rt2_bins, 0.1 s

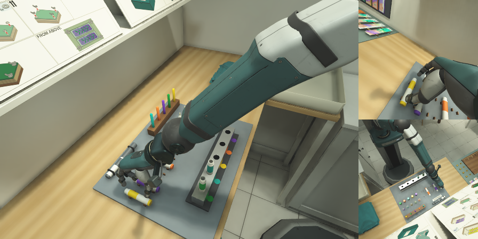R 697 271 865, -2 24 -97, 100 5 0, 41, tips 15 9 124, 15 85 126, 7 44 74. Camera 434 451 1383, 38 -62 -68, -87 -49 -4

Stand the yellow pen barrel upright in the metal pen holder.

0 128 128 123 128 128 128 92 128 118 127 128 136 127 128 128 128
